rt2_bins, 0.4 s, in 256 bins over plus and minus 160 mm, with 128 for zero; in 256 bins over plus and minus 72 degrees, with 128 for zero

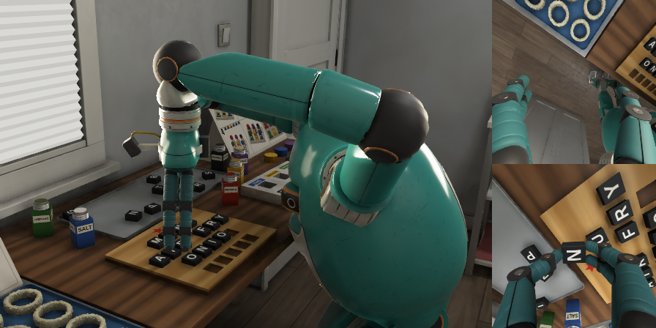R 435 -112 82, 1 0 -100, -50 86 0, 31, tips 0 -25 145, 12 24 146, -12 24 146. L 372 403 258, 0 0 -100, 0 -100 0, 126, tips 0 75 145, 12 -74 147, -12 -74 147. Base. Camera 293 1153 606, -2 -95 -32, -100 2 2

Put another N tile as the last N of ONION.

0 48 166 125 128 128 167 221 128 128 128 128 128 128 128 128 128 128 128 128 128 128 128 0 128 128 128 128 128 128 128 128 128 128 128 128
